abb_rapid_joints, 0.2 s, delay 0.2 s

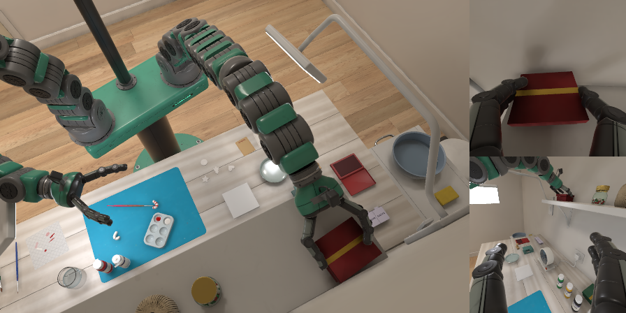R joints 41 3 23 34 50 18 -48, 532 -243 1171, 68 73 -7, 74 -67 13, 126, tips 0 -75 146, 12 74 147, -12 74 147. L joints 7 19 -10 0 2 19 93, 982 77 1279, 89 -9 -45, -15 -98 -10, 86, tips 0 56 146, 12 -39 147, -12 -56 146. Camera 972 -145 1938, -38 24 -89, 61 79 -5
T_ROB_R: MoveAbsJ [41.4,2.8,23.5,33.7,50.3,18.4,-48.5], vmax, fine, tool0;
T_ROB_R: g_MoveTo 126.1;
T_ROB_R: Set_thumb [0.0,-74.9,145.6];
T_ROB_R: Set_index [11.5,73.6,146.7];
T_ROB_R: Set_middle [-11.5,73.6,146.7];
T_ROB_L: MoveAbsJ [7.1,19.3,-9.5,0.3,2.1,18.8,93.1], vmax, fine, tool0;
T_ROB_L: g_MoveTo 86.5;
T_ROB_L: Set_thumb [0.0,55.9,145.8];
T_ROB_L: Set_index [11.5,-39.0,146.5];
T_ROB_L: Set_middle [-11.5,-56.2,146.2];

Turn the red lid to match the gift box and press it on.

T_ROB_L: MoveAbsJ [7.5,18.5,-9.9,2.0,3.0,17.3,93.3], vmax, fine, tool0;
T_ROB_L: g_MoveTo 71.6;
T_ROB_L: Set_thumb [0.0,42.5,146.4];
T_ROB_L: Set_index [11.5,-39.6,146.8];
T_ROB_L: Set_middle [-11.5,-36.8,146.4];
